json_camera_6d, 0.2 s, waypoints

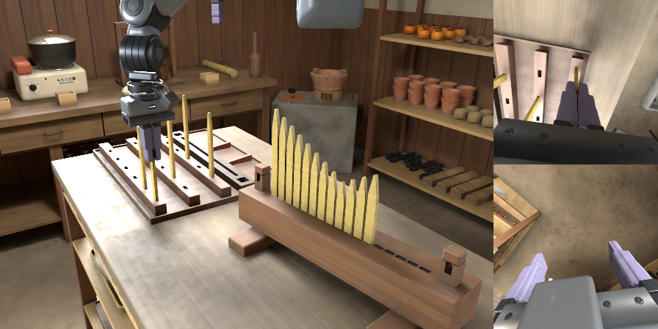R -115 -581 1856, 1 92 39, 9 -39 92, 94. L -197 -22 968, 1 92 39, -86 21 -47, 6. Base. Camera 1376, -1 -92 -39
{"right": {"position": [-0.115, -0.581, 1.856], "rotation": [-0.996, -0.025, 0.083, 0.086, -0.387, 0.918], "gripper": 0.094}, "left": {"position": [-0.197, -0.022, 0.968], "rotation": [0.513, 0.329, -0.793, -0.858, 0.209, -0.469], "gripper": 0.006}, "base": [0.000, 0.000, 0.000]}

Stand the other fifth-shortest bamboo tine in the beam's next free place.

{"right": {"position": [-0.115, -0.581, 1.856], "rotation": [-0.996, -0.025, 0.083, 0.086, -0.387, 0.918], "gripper": 0.094}, "left": {"position": [-0.197, -0.024, 0.967], "rotation": [0.514, 0.329, -0.792, -0.858, 0.208, -0.470], "gripper": 0.000}, "base": [0.000, 0.000, 0.000]}
